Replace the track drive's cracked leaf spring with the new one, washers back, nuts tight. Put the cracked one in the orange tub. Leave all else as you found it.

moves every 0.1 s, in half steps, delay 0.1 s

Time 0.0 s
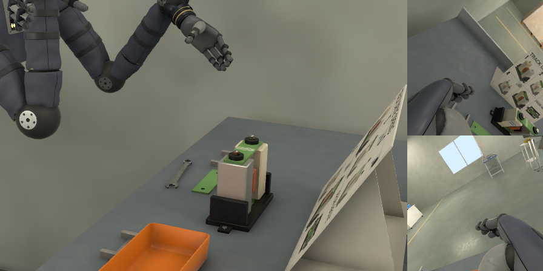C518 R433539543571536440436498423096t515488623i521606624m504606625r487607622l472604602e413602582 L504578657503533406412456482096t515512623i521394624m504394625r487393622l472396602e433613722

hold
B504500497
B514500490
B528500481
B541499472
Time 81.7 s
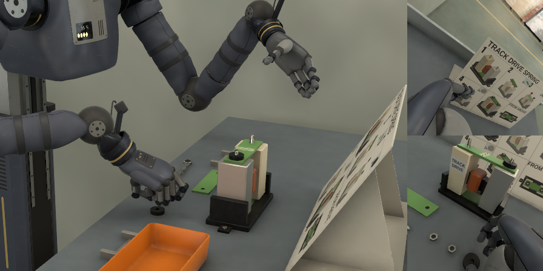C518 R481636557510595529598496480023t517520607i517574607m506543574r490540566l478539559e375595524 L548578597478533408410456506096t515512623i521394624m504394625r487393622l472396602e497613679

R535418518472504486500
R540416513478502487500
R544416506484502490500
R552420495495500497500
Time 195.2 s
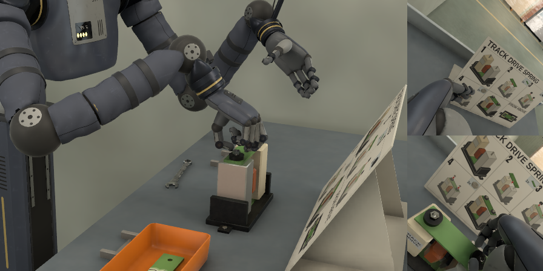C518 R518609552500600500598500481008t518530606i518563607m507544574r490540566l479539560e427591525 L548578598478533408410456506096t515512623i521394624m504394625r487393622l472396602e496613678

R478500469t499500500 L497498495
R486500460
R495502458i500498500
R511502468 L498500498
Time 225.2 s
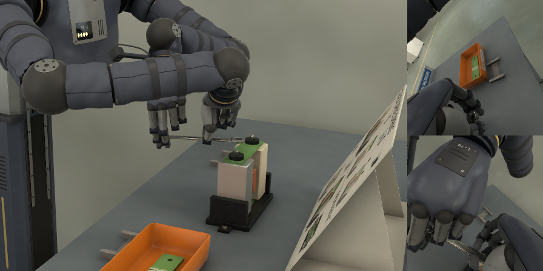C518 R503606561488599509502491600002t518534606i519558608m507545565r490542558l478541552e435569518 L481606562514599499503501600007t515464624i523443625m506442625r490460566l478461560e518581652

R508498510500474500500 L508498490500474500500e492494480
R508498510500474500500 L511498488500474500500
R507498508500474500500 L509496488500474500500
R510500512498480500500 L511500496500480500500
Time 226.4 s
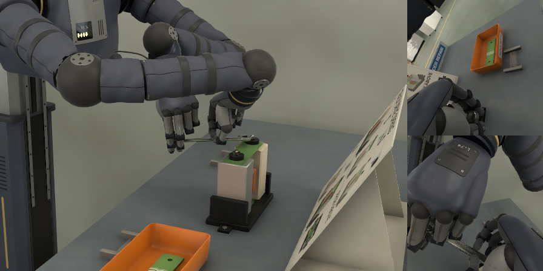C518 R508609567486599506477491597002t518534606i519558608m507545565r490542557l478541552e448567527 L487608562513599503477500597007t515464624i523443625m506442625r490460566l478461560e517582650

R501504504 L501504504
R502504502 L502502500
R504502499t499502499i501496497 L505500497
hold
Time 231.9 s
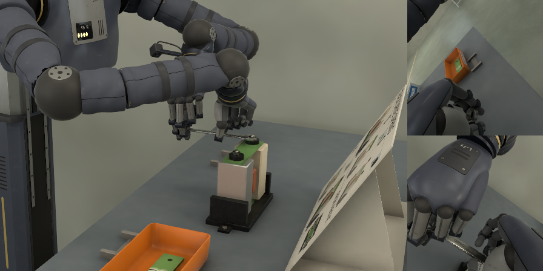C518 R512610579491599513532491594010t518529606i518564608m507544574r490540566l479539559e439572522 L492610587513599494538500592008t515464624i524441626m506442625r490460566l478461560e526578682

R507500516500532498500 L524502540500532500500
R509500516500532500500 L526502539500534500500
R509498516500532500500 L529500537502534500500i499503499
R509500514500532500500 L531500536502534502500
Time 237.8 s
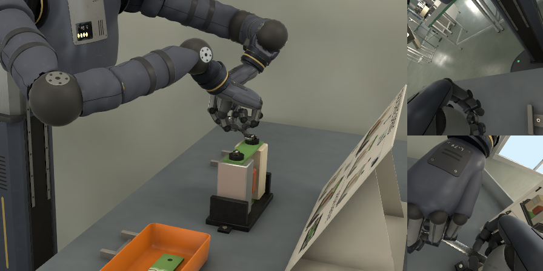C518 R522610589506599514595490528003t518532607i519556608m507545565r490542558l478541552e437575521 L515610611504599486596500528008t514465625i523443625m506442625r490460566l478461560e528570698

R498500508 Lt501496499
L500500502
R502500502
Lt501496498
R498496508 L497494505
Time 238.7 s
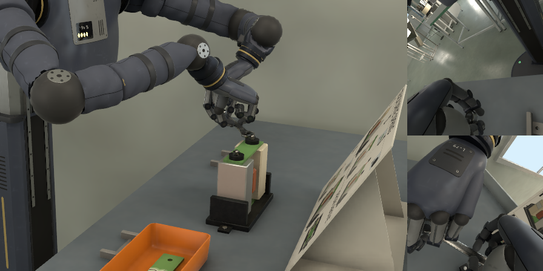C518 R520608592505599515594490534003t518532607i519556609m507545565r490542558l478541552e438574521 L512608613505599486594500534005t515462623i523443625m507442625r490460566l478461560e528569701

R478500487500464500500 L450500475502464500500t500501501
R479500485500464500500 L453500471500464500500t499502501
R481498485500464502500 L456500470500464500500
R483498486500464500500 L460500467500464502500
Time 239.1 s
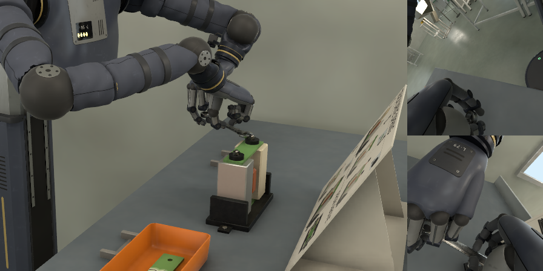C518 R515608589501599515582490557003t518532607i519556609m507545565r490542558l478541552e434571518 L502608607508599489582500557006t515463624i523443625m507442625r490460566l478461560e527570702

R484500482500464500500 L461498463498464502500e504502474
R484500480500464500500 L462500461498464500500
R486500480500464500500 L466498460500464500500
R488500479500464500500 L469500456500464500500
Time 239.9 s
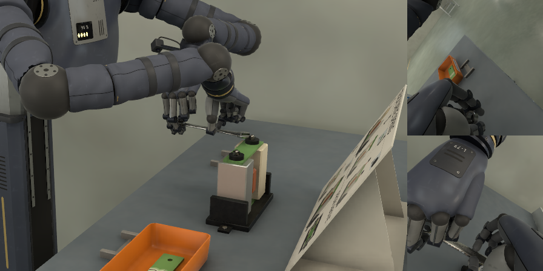C518 R509608581493599514541490591003t518532607i519556609m507545565r490542558l478541552e434571518 L488608589512599494541500591006t515464624i523443625m507442625r490460566l478461560e528575685

R495500478500466500500e521490509 L485498449498466500500
R498500483500474500500 L492500461500474500500
R504502491 L502502484500488500500
R506506499 L504504499
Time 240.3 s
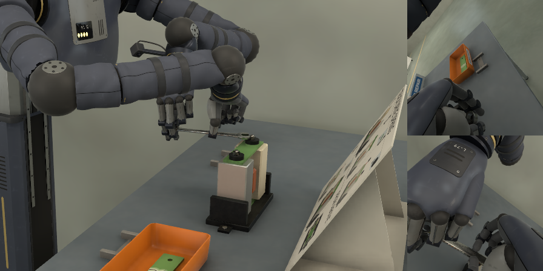C518 R508608576491599512520490597003t518532607i519556609m507545565r490542558l478541552e437570519 L485608580513599497521500598007t515464624i523443625m507442625r490460566l478461560e526578672

R505508503 L505506503
R503508505 L503508503
L502504502
R502504500 L502502498
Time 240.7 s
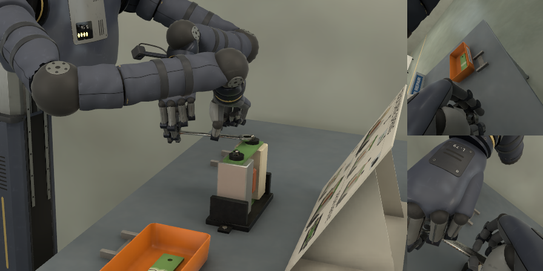C518 R509609577490599512520490597003t518532607i519556608m507545565r490542558l478541552e438570520 L486610581513599497521500598008t515465624i523443625m507442625r490460566l478461560e525579673

R502502498 L503500497
R504502499
R503502503 L503498503
R503500503 L503498503t500498500
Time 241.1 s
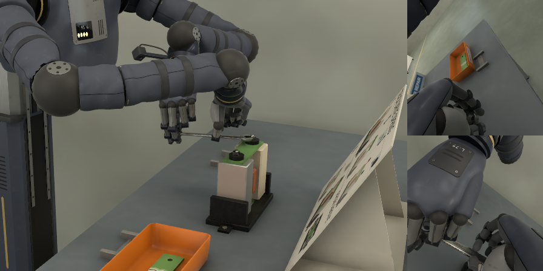C518 R509610577490599512520490597003t518532607i519556608m507545565r490542558l478541552e439570520 L487610580513599497521500598008t515465624i523443625m507442625r490460566l478461560e525579673

R504500501 L504498499m499500500
R504502499 Lt501497500
R504502501 L504500499
L504500501
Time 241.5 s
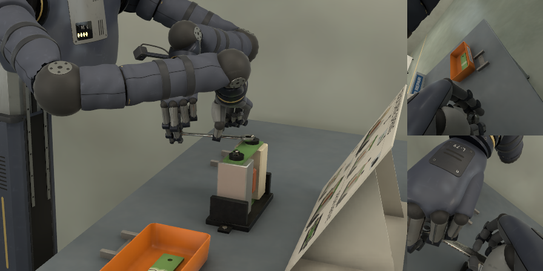C518 R510609577490599512520490597003t518532607i519556608m507545565r490542558l478541552e439570521 L487610580513599497521500598008t515465625i523443625m506442625r490460566l478461560e525579674

Lt500497499
Lt499497499
R504500501
hold
R506500501500498500500 L503500497500498500500
R506500499500496500500t498501499i501495497r500501499 L504500493500494500500m501501500
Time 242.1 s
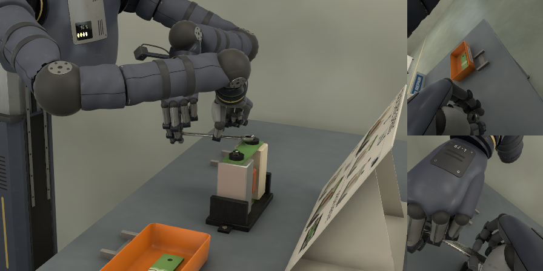C518 R510609577490599512520490597003t518532607i519556608m507545565r490542558l478541552e439570521 L488610581513599497521500598007t516464625i523443625m506442625r490460566l478461560e526579674

R510500500 L507500497500498500500t498497499
R509500504500506500500 L508498508500506500500
R507500506 L508498512500508500500
R505502503 L507498506t500498499m499501499
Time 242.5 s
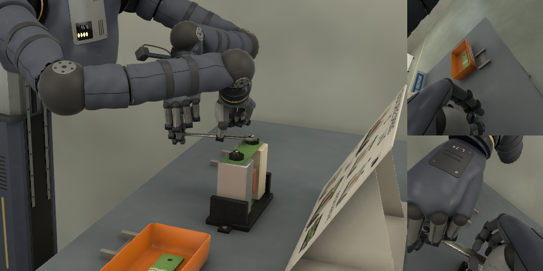C518 R512609577490599512520490597003t518532607i519555608m507545565r490542557l478541552e441570522 L489610580513599497521500598006t514464624i523443625m507442626r490460566l478461560e526578674

R508502500 L507500497500498500500
R508502500500498500500 L507500495
R508502500 L505500497500498500500
hold
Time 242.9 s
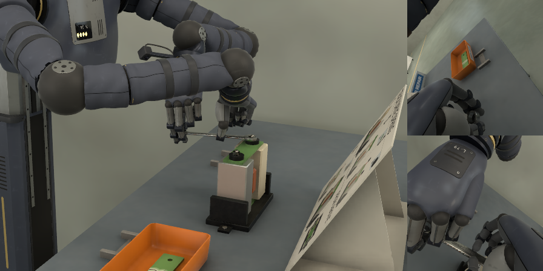C518 R512609577490599512521490597003t518532607i519555608m507545565r490542557l478541552e441570522 L490610581513599497521500598006t515464624i524442625m506443625r490460566l478461560e526578675

Lt500498499
Lm500499501
R502500500
Lt500498500
Lt500499500
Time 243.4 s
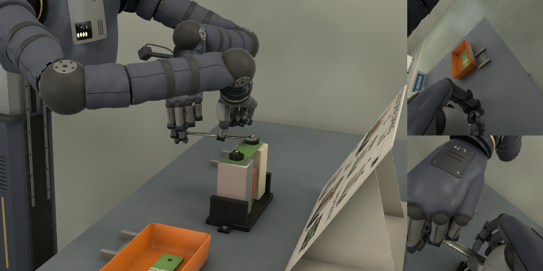C518 R512609577491599512520490597003t518532607i519555608m507545565r490542557l478541552e441570522 L490610581514599497521500598007t515464624i524442625m506442626r490460566l478461560e526578675

hold
hold
R500500500
hold
hold
R502500500
R500500500
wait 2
Lt500499501i500501500
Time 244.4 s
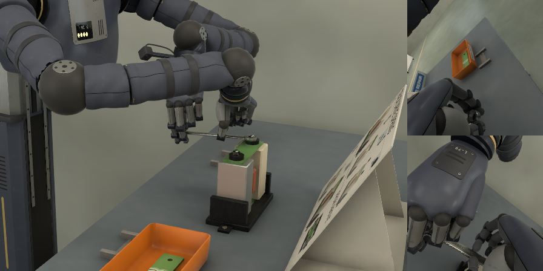C518 R512609577490599512521490597003t518532607i519555608m507545565r490542557l478541552e441570522 L490610581514599497521500598007t515464624i524442625m506442626r490460566l478461560e526578675

Ri500496498
Rt500501499i500499499 Lt500499500
Rt500499500i500501500
Rt500497500i500502500 Li500501499
Rt500496501i500504500
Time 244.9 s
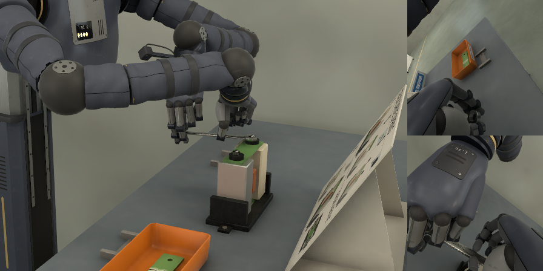C518 R512609577490599512521490597004t518531607i519556608m507545565r490542557l478541552e441570522 L490610581514599497521500598007t515464625i524442626m506442626r490460566l478461560e526578675

Rt500495500i500506500
Rt500499500i499507500m500499504r500500502l500500503 L500500500
Rt500502499m500499507r500497504l500499503
Rm499499507r500498506 L502500502500502500500
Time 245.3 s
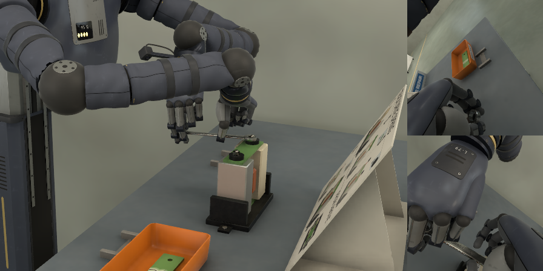C518 R512609577490599512521490597012t518527607i519562608m507545566r490542558l478541553e441570522 L490610581514599497521500598007t515464625i524442625m506442626r490460566l478461560e526578675

R500502502500504500500m499500505r500500504l500500502 L504500517500512500500
R497504505500510500500r500501503l500500502 L507500532500526500500
R499504512500520500500r500500502 L513500542500532500500i500501500
R503500515500528500500r500500502l500500502 L517500543500532500500t500501500
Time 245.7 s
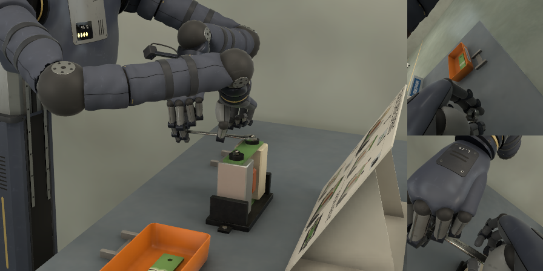C518 R512610577491599512524490597010t518529606i518565608m506544573r490541564l478540556e440570521 L491610584513599496530500595007t515464625i524441625m506442626r490460566l478461560e527577680

R505500515500530500500r500500502 L521500542500532500500m500503499
R506500518500528500500 L523502542500530500500i498507499m501506498
R505498513500518500500m500500501l501499502 L518502531500518502500i497508498m501508497
Li497510498m500509497
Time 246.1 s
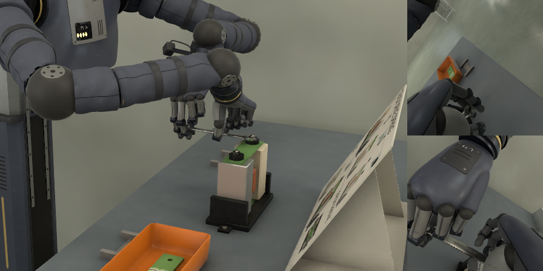C518 R513610580493599514544490589010t518529606i518565608m506544574r490541566l478540558e436571519 L494610591512599492552501586013t515464624i526437627m506437627r490460566l478461560e528574689

R503500505l501499501 Li497510497m499509496
R502502500 Li498508498m499508497
L507500504m500507497
R502500502500502500500 L510500508500504500500i499507498
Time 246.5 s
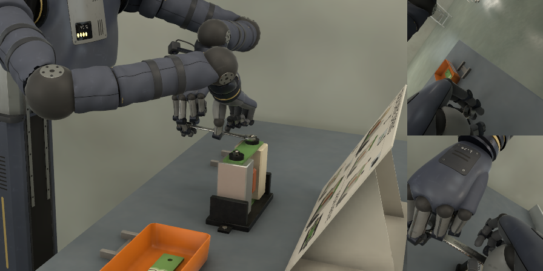C518 R513610581494599514546490588010t518529606i518565608m506544574r490541566l479539560e436571519 L494610593511599492554501584008t515464624i523442626m506441625r490460566l478461560e528573691

R503500505500506500500 L513500513500506500500
R503500505500508502500 L515500514500508500500
R503500505500508502500 L515500514500508500500m499506498
R505500505500508500500 L515500514500508500500
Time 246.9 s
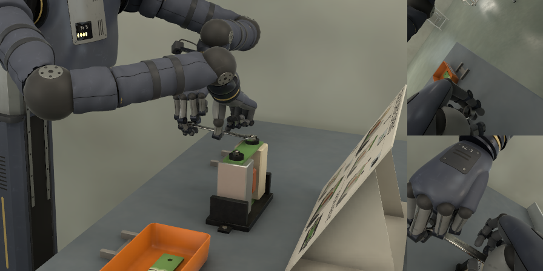C518 R513610581494599514549490587010t518529606i518565608m506544574r490541566l479539560e436571519 L495610594511599491558501581007t515464625i524443626m507442625r490460566l478461560e528573692

R505502507500508500500 L515500514500508500500
R505502507500508500500 L515500514500508500500i498505498
R505500507498508500500 L517502514500506500500
R503500505498510500500 L517502514500506500500
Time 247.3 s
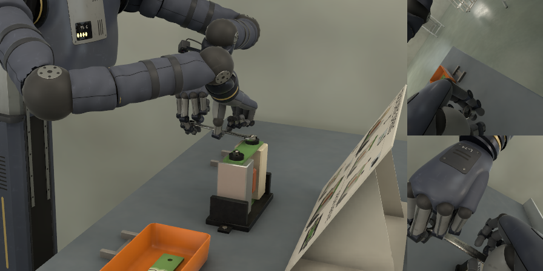C518 R514610582495599515554490583010t518529606i518565608m506544574r490541566l479539560e435572519 L497610596510599491564501577007t515464625i524443625m506442625r490460566l478461560e528572694

R505500505500510500500 L518500512500508500500
R505500505500508500500 L518500512500508500500i499505498
R505500505500508500500 L518500512500508500500
R505500505500508500500e498496498 L518500512500508500500
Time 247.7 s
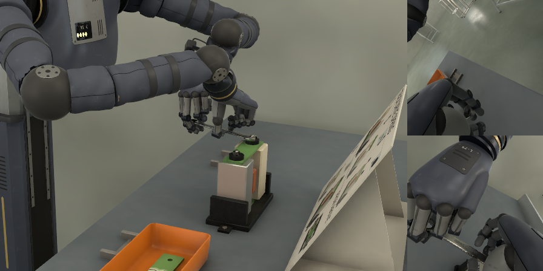C518 R514610583496599515560491580010t518529606i518565608m506544574r490541566l479539560e435571518 L498610598510599490569501573007t515464625i523443625m506442625r490460566l478461560e528572696

R505502507500508500500e498496498 L518500512500506500500
R505500505500508500500e498496498 L518500512500506500500
R505500505500510500500e498496498 L520500513500508500500i500504499
R505500505500510500500 L520500513500508500500
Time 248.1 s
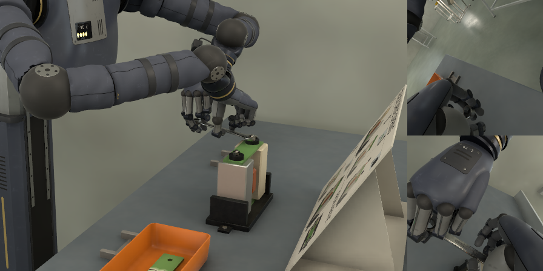C518 R515610584497599515565490576010t518529606i518565608m506544574r490541566l479539560e434571518 L500610600509599489573501568007t515464625i523443625m506442625r490460566l478461560e528571697

R505502503500508500500 L520500513500508500500
R507500506500508500500 L518502510500508500500
R507500506500508500500 L518502510500508500500m500507497
R505500505500508500500 L520500511500508500500i498504499
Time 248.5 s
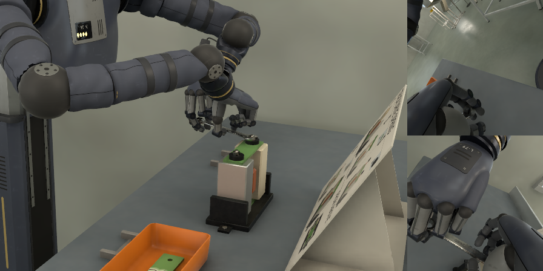C518 R516610584498599515570490571010t518529606i518565608m506544574r490541566l479539560e434570518 L502610601508599489578501563008t515464625i524442625m506441626r490460566l478461560e528571698

R505502503500508500500 L520500513500506500500
R505500503500510500500 L520500511500506500500
R505500505500510500500 L520500511500508500500
R505500505500508500500 L520500511500508500500i499505499
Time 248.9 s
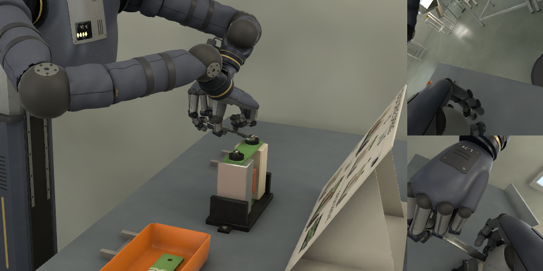C518 R516610585499599516574490566010t518529606i518565608m506544574r490541566l479539560e434570518 L504610603508599488581501558008t515464625i524442625m507441625r490460566l478461560e528571698

R507502504500508502500 L521502509500508500500m499508497
R507502506500508502500 L521502509500508500500
R507500506500508500500 L522500511500508500500i499506498
R505500503500508500500 L523500509500506500500
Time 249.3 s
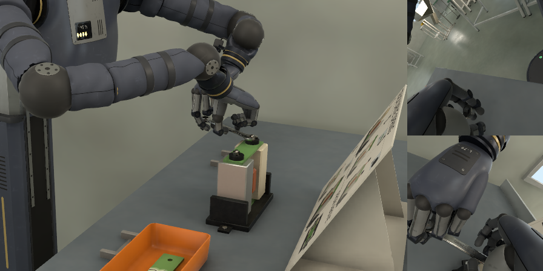C518 R517610586500599516578490562010t518529606i518565608m506544574r490541566l479539560e434570518 L505610604507599487585501552008t515464624i524441626m506441625r490460566l478461560e528571698

R505502503500510500500 L523500509500506500500i499506498
R507502504498510500500 L525500510500508500500i498507498m500509496
R507502506498508500500 L526502510500508500500m500510496
R509500506500508500500 L525502510500508500500m500510496
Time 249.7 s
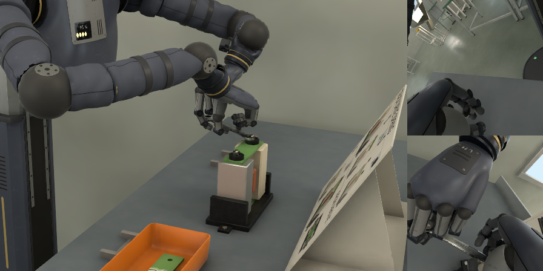C518 R518610586501599515582490556010t518529606i518565608m506544574r490541566l479539560e434570518 L508610606506599487589501546009t515464624i524441626m506440626r490460566l478461560e528570698

R507500504500508500500 L523500507500506500500
R505500503500508500500 L521500507500506500500
R505502503500508500500 L523500507500508500500
R507502504500508500500 L523500507500508500500m499510496
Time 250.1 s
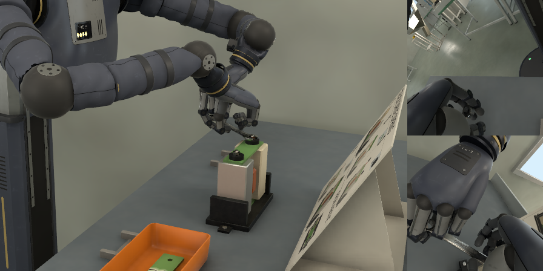C518 R519609587503599515585490551010t518529606i518565608m506544574r490541566l479539560e435571518 L510610607505599486591501541008t515464624i524442625m507442625r490460566l478461560e528570698

R507502504500510502500 L523500505500508500500
R507502504500510502500 L527500508500508500500m499510496
R509502504500508500500 L529500508500506500500e504488499
R509502504500508500500 L531500509500506500500i498509497m499512495
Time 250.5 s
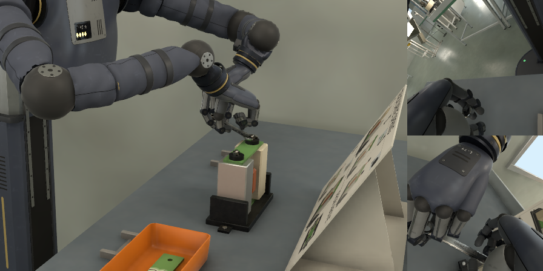C518 R519609587503599515589490545010t518529606i518565608m506544574r490541566l479539560e435571519 L511610608504599486594501534010t515464624i524440626m506440626r490460566l478461560e528570697

R511502505500508500500 L533502509500506500500m500514495
R505502503500498500500 L504502501500498500500i498512497m500516494
Li498511497m500519493
R506502501500498502500 Lm499518493
